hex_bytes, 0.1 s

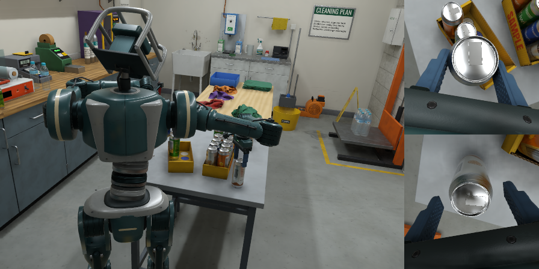R 233 694 1368, 1 100 -1, -35 1 94, 80. L -155 549 1548, 38 81 45, 77 -1 -64, 56. Base. Camera 1659, 3 39 92, 100 -7 0

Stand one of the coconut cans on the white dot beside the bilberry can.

7FB7F683980080080045D849864850800800800922800800800
